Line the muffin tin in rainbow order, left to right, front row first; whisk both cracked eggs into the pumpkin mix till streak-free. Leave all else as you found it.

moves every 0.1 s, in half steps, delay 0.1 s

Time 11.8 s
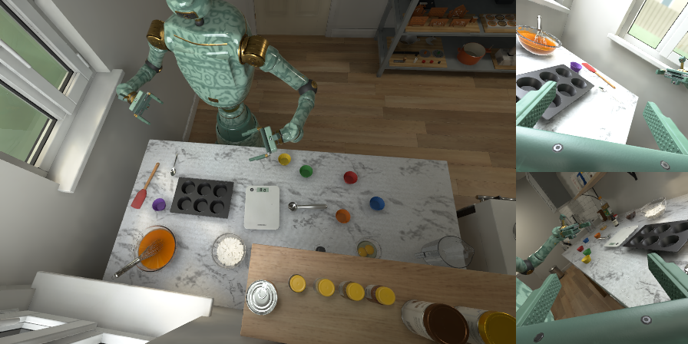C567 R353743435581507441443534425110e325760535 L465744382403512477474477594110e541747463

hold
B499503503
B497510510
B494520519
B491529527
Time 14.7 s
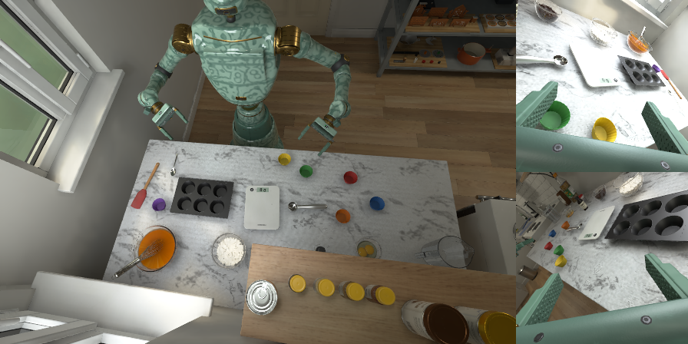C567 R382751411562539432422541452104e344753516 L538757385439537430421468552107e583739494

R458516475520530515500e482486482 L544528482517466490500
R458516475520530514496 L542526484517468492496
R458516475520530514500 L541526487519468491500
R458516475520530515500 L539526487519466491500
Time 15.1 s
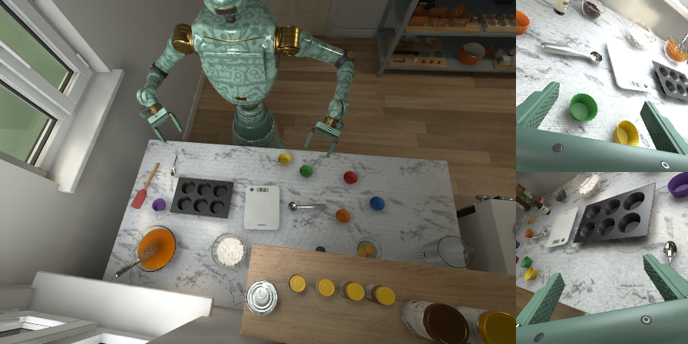C567 R374754405542555428410537475100e340749512 L547763381459549423409469528103e586734493

R459516477520530515500 L539524489517466490500
R457516477520530515497 L539522489517468490495
R457516477520530514500 L539522489519468489500
R459516477520530514500 L539522489519466489500
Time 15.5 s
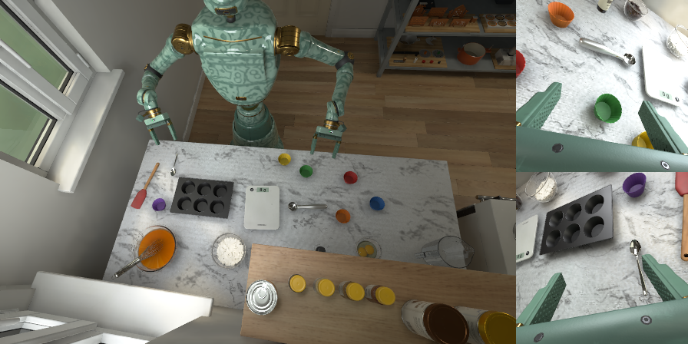C567 R365758400521569430404529500097e335744504 L555768379481561424404473503098e586735490

R459514477520528514500 L539522491517466490500
R457514479522528515497 L541522491517466490496
R457514479522530515500e481460446 L543520490517468490500
R457514479520530514500e481452446 L549520487517468490500e512470454
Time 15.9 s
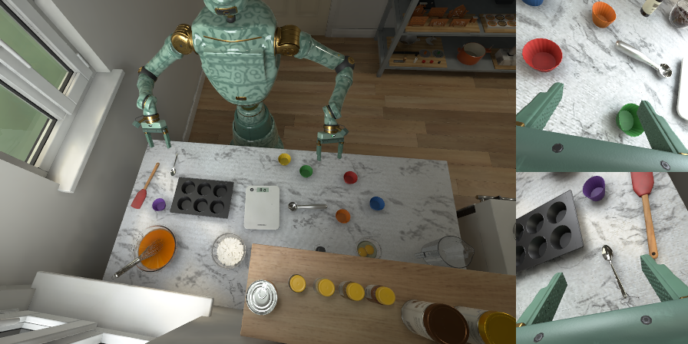C567 R356761396499580440404517524094e331738493 L563773377503571430404481477094e586735483

R457512477520528514500e479440444 L558518484519468489500e521446445
R459512479518526514500e479434444 L572518480519466491500e518440441
R465510482516522512500e486442453 L584514477517466492500e507460447
R474508489511518509497e493458465 L590512476517468492500e495482450
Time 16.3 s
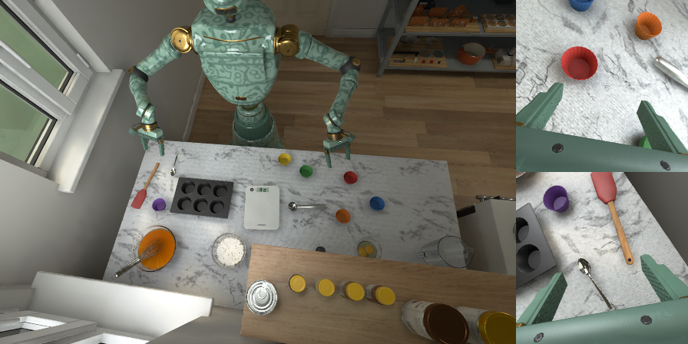C567 R347764391480586452410503543094e327726482 L577777372523579443412492453094e589725472

R485502496507510505497e497478480 L578508480513476492500e493494459
L558506484509482495500e492498469
L531504492e496500482
L510500497502496498500
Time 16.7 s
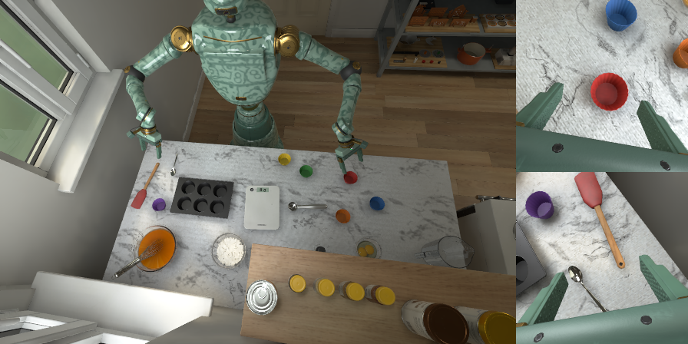C567 R345765390476587456412500547091e327723480 L590779368534581452419499442094e587725465

L500500502
hold
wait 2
L500498500
R500498502e498506500 Le504502499
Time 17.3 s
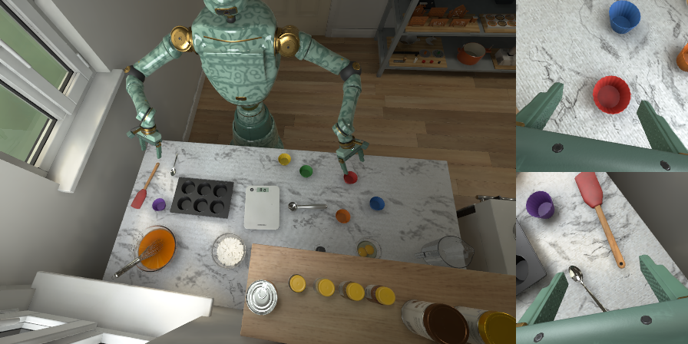C567 R345765390476587456412500547091e327723480 L590779369534581453419500441094e587725465

Re496510499 Le506504499
Re494512497 L498498500e508506499
R502496500e493512495 Le508506499
Re493516495 Le508506499
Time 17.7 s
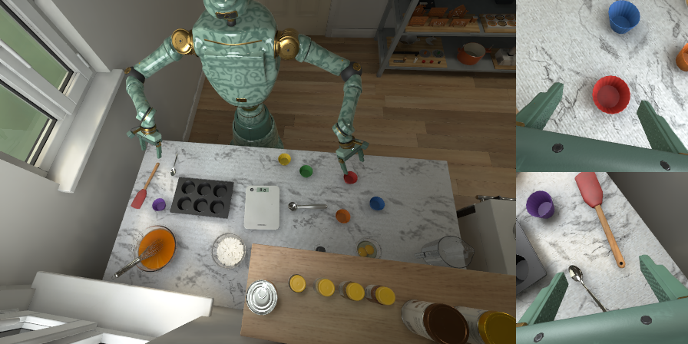C567 R345765391476587456412500547091e326726479 L590779369535581453419500441094e588726464

Re493518495 Le510508499
Re493520495 Le510508499
R500498500e493524493 Le510508499
Re493524493 L500496500e510504499
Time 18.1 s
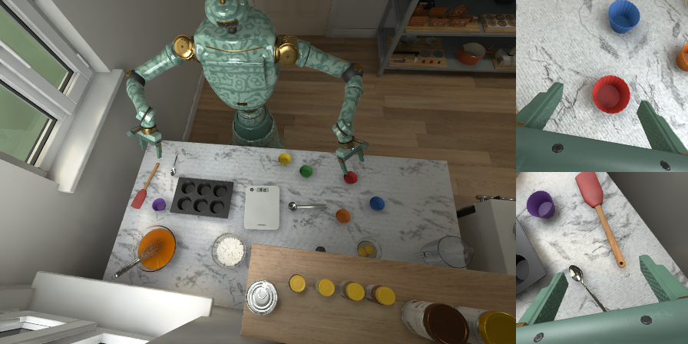C567 R345764390476586456412500547091e325730478 L590778368535581453419500441094e590727464

Re493524493 Le508504499
Re493520493 Le508500499
Re493520493 L498498502500502500500e508496501
Re493522491 Le508494499
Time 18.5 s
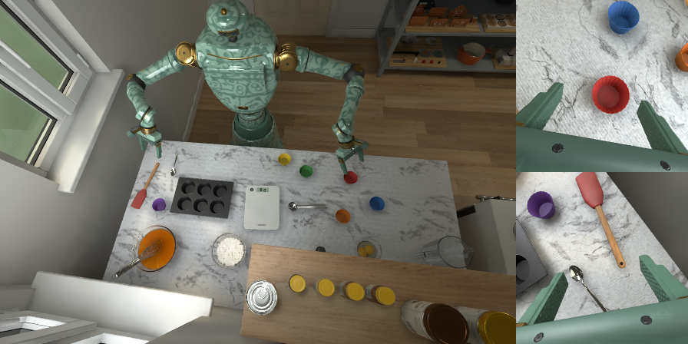C567 R345764390476586456412500547091e324734476 L590778369534581453419500441094e592728464

R500498502e493524491 Le506486497
R500498502500500498500e493524491 Le503470496
Re494526489 L498498500e499448492
R500500500e494526487 Le495452493
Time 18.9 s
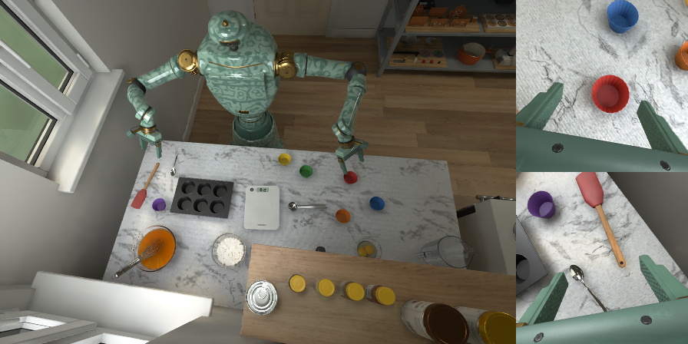C567 R345764391477587456412500547091e322739474 L590778369534581453419500442094e593721463

Re494524487 Le491468495
Re494526485 Le492484501
R502498502e496528484 Le490492501
Re496526484 Le490498503
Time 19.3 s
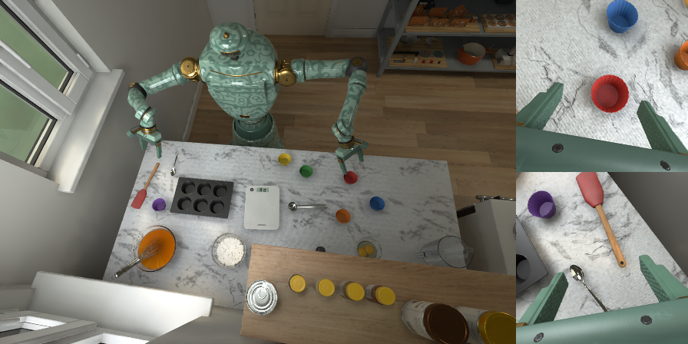C567 R345764391477587456412500547091e321745470 L590778369534581453419500442094e591717463

R500500500e496524484 L500500502e490504503
Re496524484 Le490506503
R500500500500498500500e496520488 Le492506503
R500500502e497514492 Le494504501
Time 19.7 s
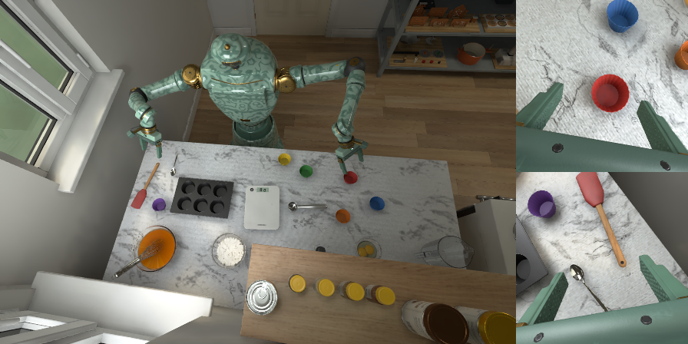C567 R345764390477587456412500547091e320749467 L590779369534581453419500442094e589718463

Re499510494 L502500502
hold
R500502500e499504496 L500502500e498504498
hold
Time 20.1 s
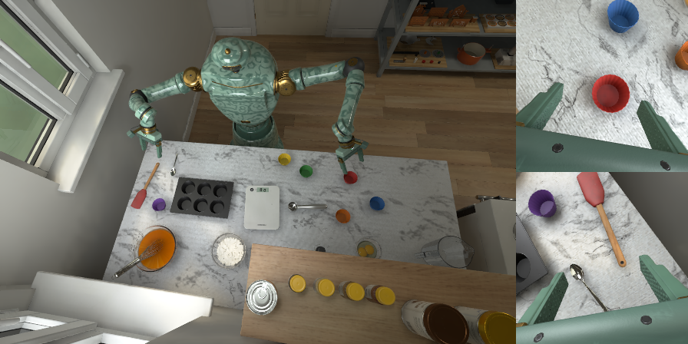C567 R345764391477586455412500547091e320751467 L590778369534581453419500442094e588718464

hold
hold
L500500502
hold
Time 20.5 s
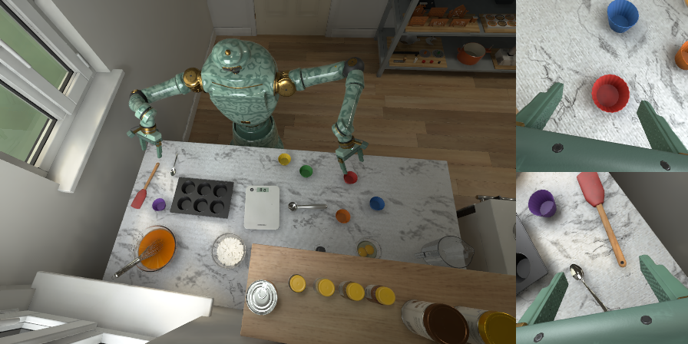C567 R345765391477586455412500547091e320751466 L590779369534581453419500442094e588718464

R500500500 L496508497
L483524490500504500500
L479542479500506500500
L493556465500506500500
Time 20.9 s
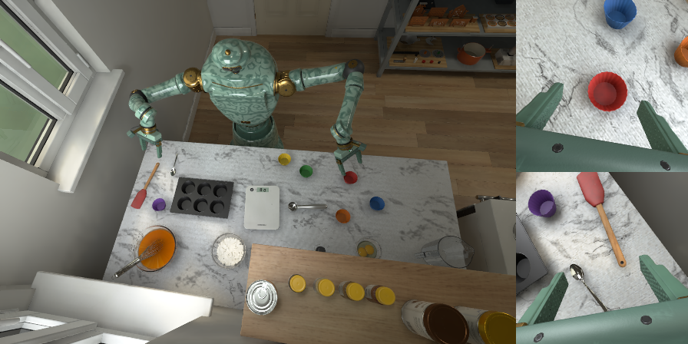C567 R345765391477586456412500547091e320751466 L587783366533581452417500443094e589722461

L511560462
L516552470
L512534482
L507516493
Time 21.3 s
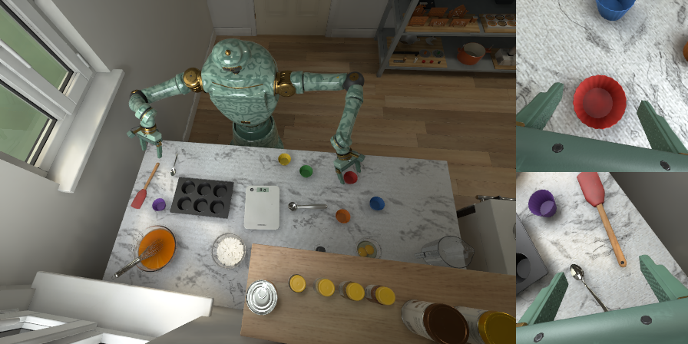C567 R345765390477587456412500547091e320751466 L589794360532582452417500444094e591733455

hold
hold
L498498500500500500461
hold
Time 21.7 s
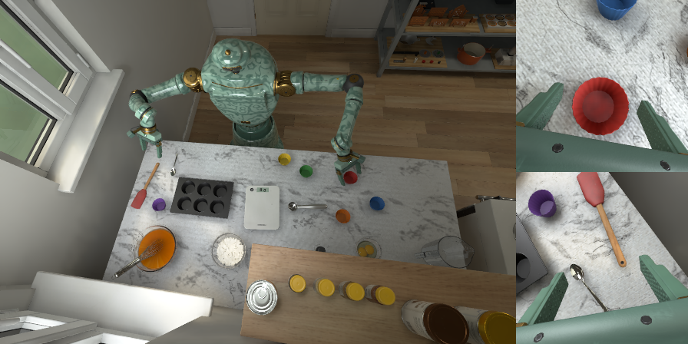C567 R345765390477587456412500547091e320751466 L590794360532581452417500444083e591734455

hold
hold
L500500502e502514502
L502500502e507540509
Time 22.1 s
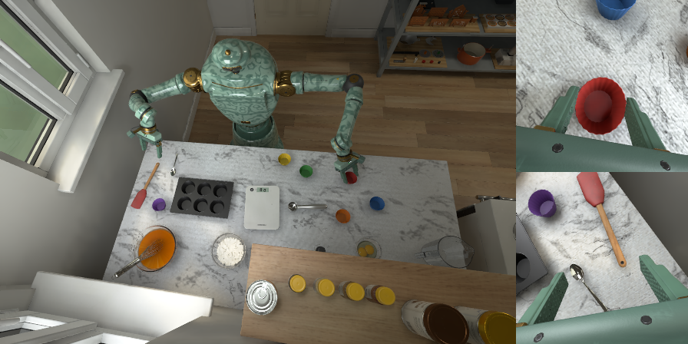C567 R345765390477587456412500547091e320751466 L590794360533581452417500444057e591735455

L502500502e505548507
Le503538504
Re498498502 L500500502e502524502
L500500502e502514502
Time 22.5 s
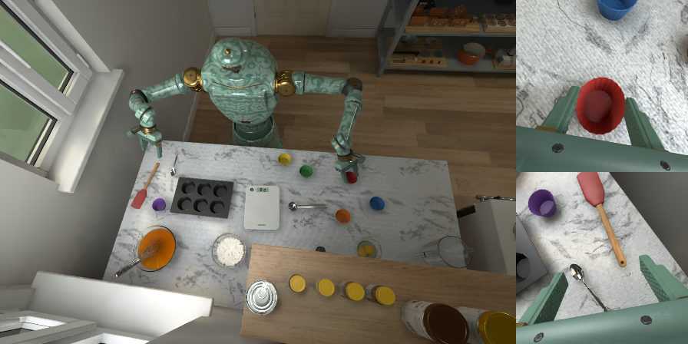C567 R345765390477586455412500547091e320750467 L590794360532581452417500445056e592742456

Le502510500
L502500502
L500500502500500502500
Re500500502 L500500502e500506502
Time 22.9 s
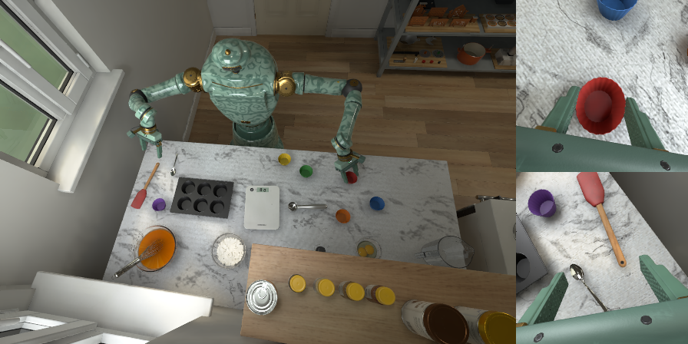C567 R345765390477587456412500547091e320750467 L590794360532581452417500445056e592743456

Le500508502
L502502502
hold
hold
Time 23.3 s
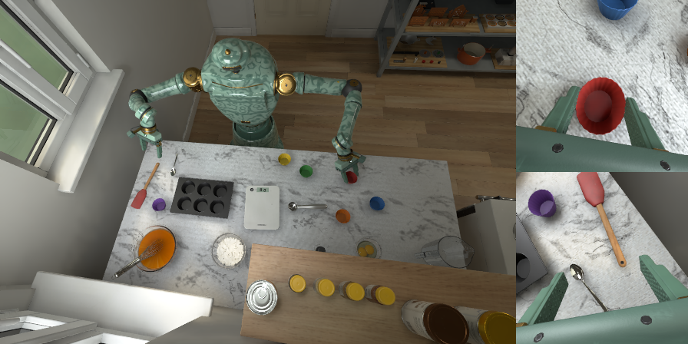C567 R345765390477587456412500547091e320750467 L590794360532581451416500445056e592744457

hold
Re502500500 Le500510500
hold
L500504502
L500504502500498502500
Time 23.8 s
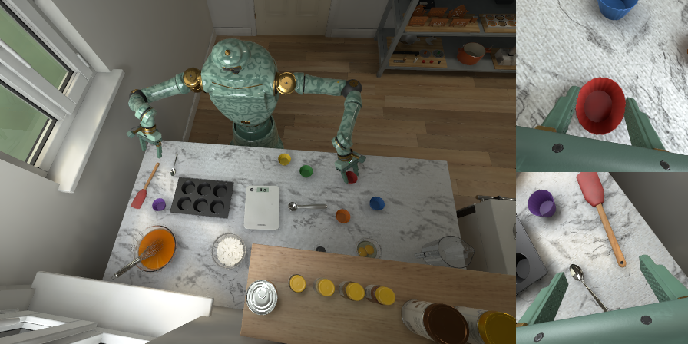C567 R345765390477587456412500547091e320750467 L590794360532581451416500445056e592745457

hold
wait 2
L500506502
L498504502
L488488502502502502500
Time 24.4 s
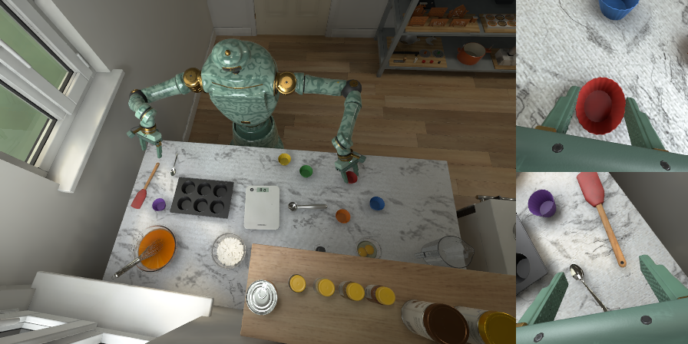C567 R345765391477587456412500547091e320750467 L590794360532581451417499444056e592745457

L474464501502504502500
L453440498500506500500
L431430495500510500500e495502476
Re502504498 L410440494500516500500e494502467
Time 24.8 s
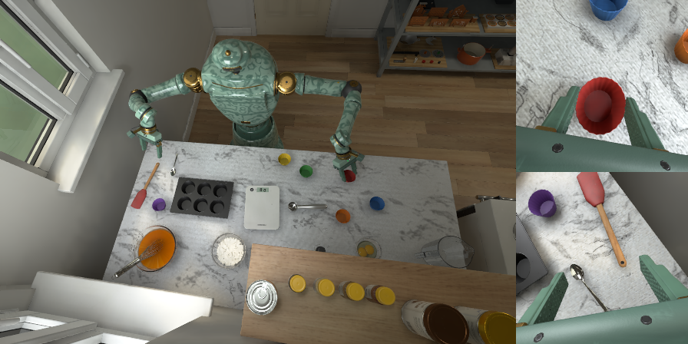C567 R345765391477587456412500547091e320750467 L583786360530582451415500447056e592745454

L398460493500522500500e491496463
Re498504500 L390480490500526500500e489466463
L388492489500528500500
L374494490500530500500
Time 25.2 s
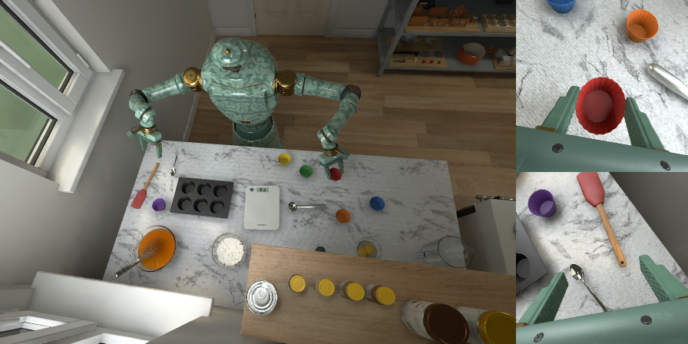C567 R345765390477587456411500547091e320751467 L564779358523582447409500459056e589743447

L364492492500532500500
L374496492500530500500
L386500493500530502500e471482445
L386500493498530500500e467476446
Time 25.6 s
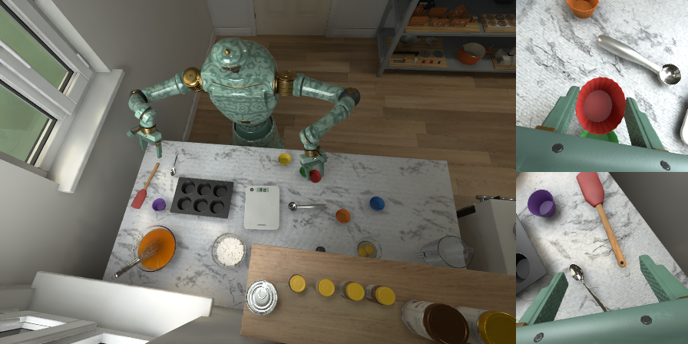C567 R345765390477587456412500547091e320751467 L537778356512582443402500481056e584737435

L386498493498528500500
L384496493500528502500
L386498493500528502500
L386500493500528502500
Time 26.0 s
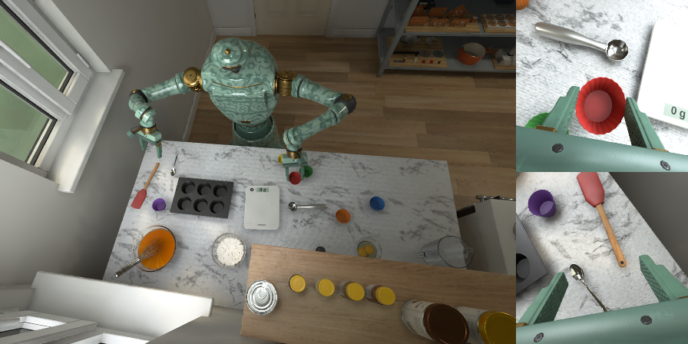C567 R345765391477586456412500547091e320751467 L513778354500582442400500501056e575733423

L386498493500528500500
L386498493500530500500e436488444
L386498495500528500500e437486450
L386498495498528502500
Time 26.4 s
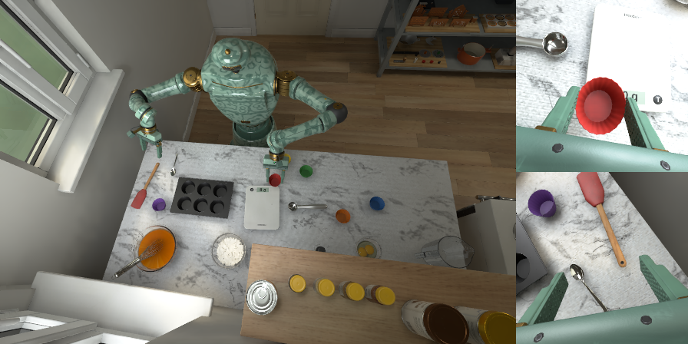C567 R345765390477587456412500547091e320751466 L490778353488582444402500521056e562731411

L386498495498528502500
L388498495500528500500
L386500493500526500500
L386502493498524502500
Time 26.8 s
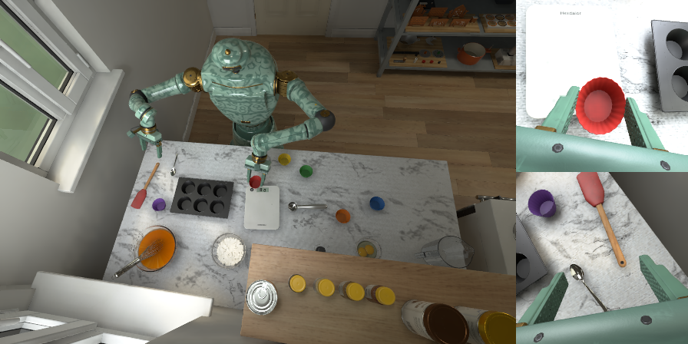C567 R345765390477587456412500547091e320751466 L466778351478582447408500540056e546731401

L388506495498522502500
L390510494500518500500
L392512494500516500500
L406510494498512502500
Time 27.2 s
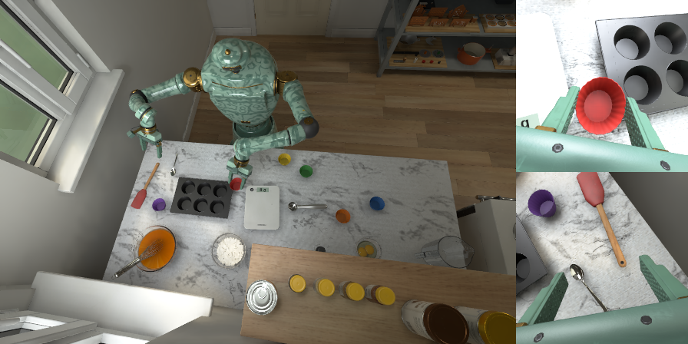C567 R345765390477587456412500547091e320751466 L442780350470582451415500553056e527733396

L431508495498508502500
L461504497
L486500500
L498498500
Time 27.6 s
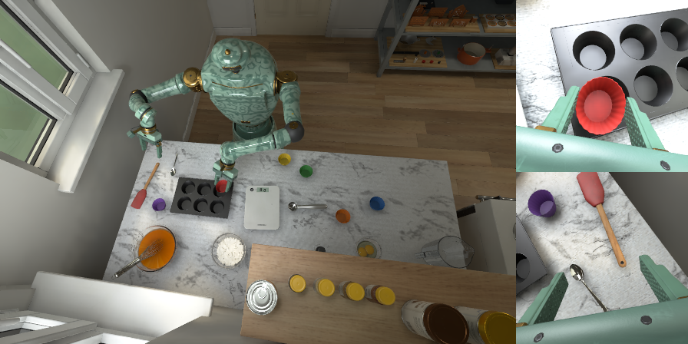C567 R345765390477587456412500547091e320751466 L430782349467582453418500557056e518735395

hold
hold
L490502497
L475508493
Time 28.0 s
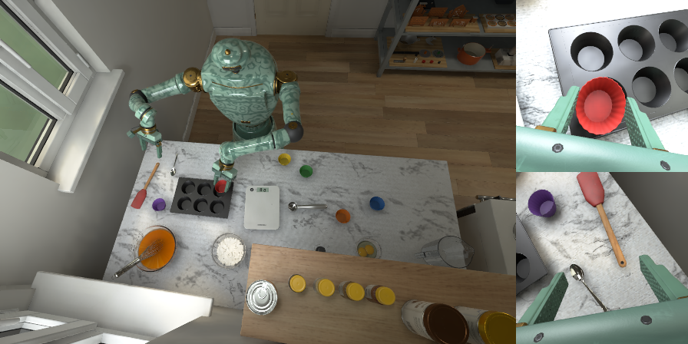C567 R345765390477587456412500547091e320751467 L429782349467581452418500557056e517735395

L475520495
L488532498
L500536500
L502534500500500500522
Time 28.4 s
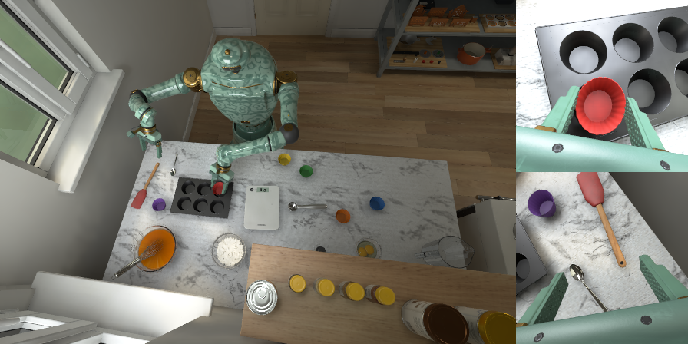C567 R345765390477587456412500547091e320751467 L425788348467582452418500557056e514739394

L500522500
L500508500
L500500502
L502498502
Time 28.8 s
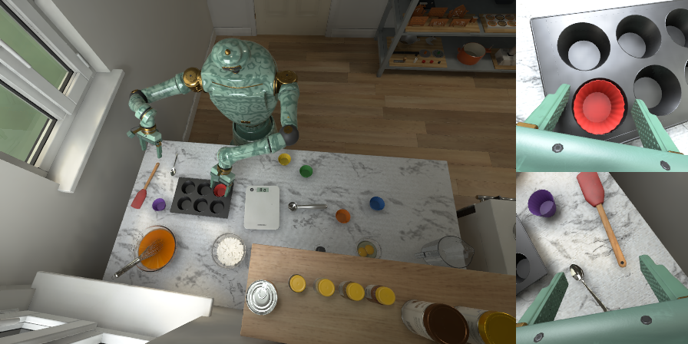C567 R345765390477587456412500547091e320751467 L425791348467582453418500557078e514740394

L512482500
L528460496500498500500
L553444491498492500500
L573438488498488500503e558456509
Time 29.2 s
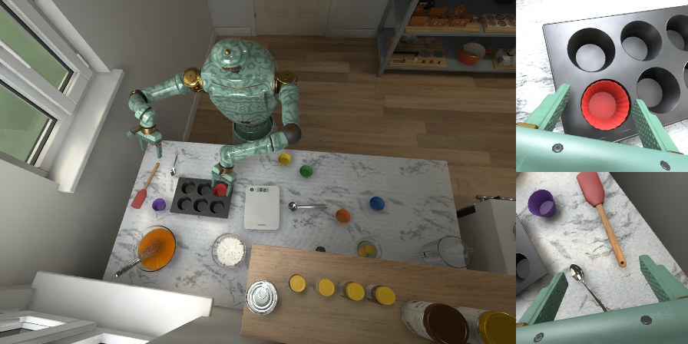C567 R345765390477587456412500547091e320751467 L431784347468581451416500555078e519737394

L591448484500484500500
L603466482500482500500
L608484480500478500500
L610494479498476500500
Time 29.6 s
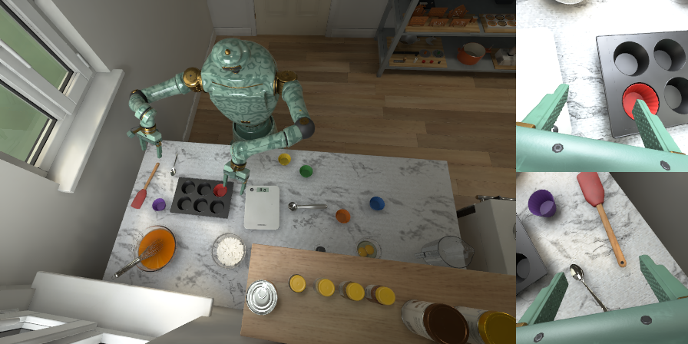C567 R345765390477587456411500547091e320751467 L452777343474581447410500543081e534731398

L609498482498476500500
L611500481498476500503
L610500479500476500500
L610500479500476498500
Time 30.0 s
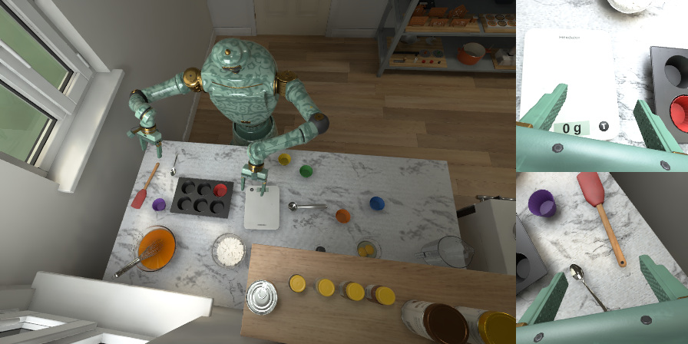C567 R345765390477587456411500547091e320751467 L474777339483580443404500528084e549732403

L611500481500476498500
L611498481498476500503
L611498481498476500500e551500534
L612500481498474500500e547500534
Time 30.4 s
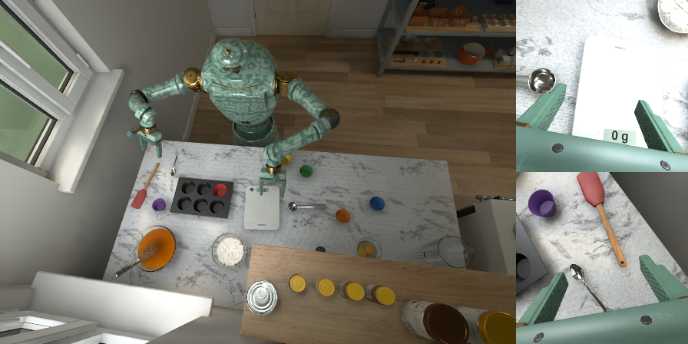C567 R345765390477587456412500547091e320751466 L498777335494580440401500511087e561733410

L611498481498474500500e540504531
L609498482500476500503e536506530
L611498481500476498500e534506530
L611498481498476498500e530504528
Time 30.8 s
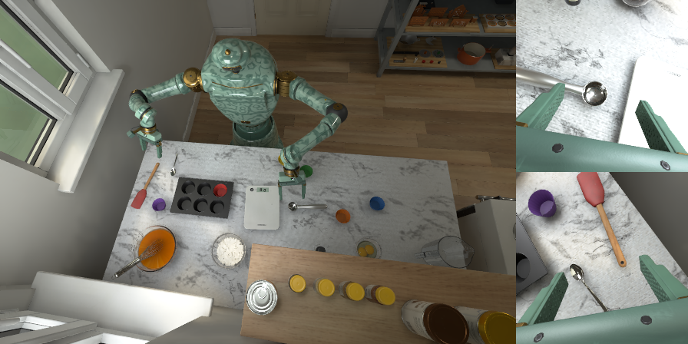C567 R345765390477587456412500547091e320751466 L521776330505579439400500493090e569734416

L611500483498476500500
L611500483498478500500
L609506484498480500500
L607508482498482500500
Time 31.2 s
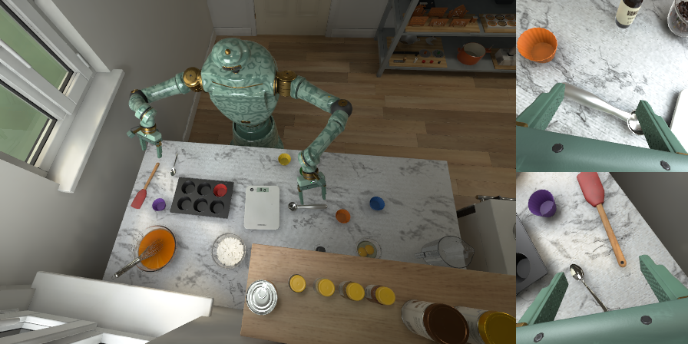C567 R345765390477587456412500547091e320751467 L543777327514579440403500477090e574736422

L607510482500484500500
L607510484500486498500
L589510486498490498500
L567508491498492500500
